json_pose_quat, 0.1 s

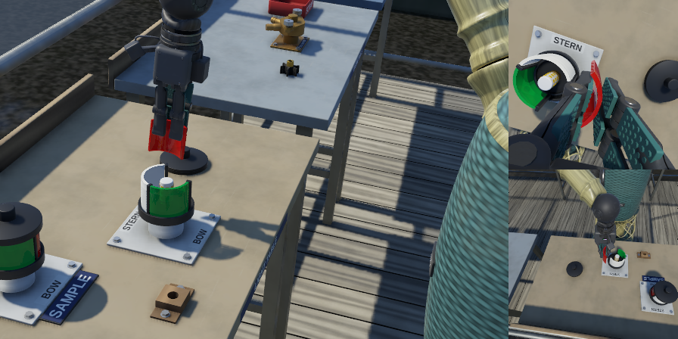R 663 -83 168, 8 2 -100, 3 -100 -2, 12. Camera 272 935 722, 20 -84 -50, -96 -27 8
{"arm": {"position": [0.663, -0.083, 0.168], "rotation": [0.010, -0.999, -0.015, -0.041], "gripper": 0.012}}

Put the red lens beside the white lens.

{"arm": {"position": [0.629, -0.078, 0.174], "rotation": [0.008, -0.988, 0.151, -0.019], "gripper": 0.007}}
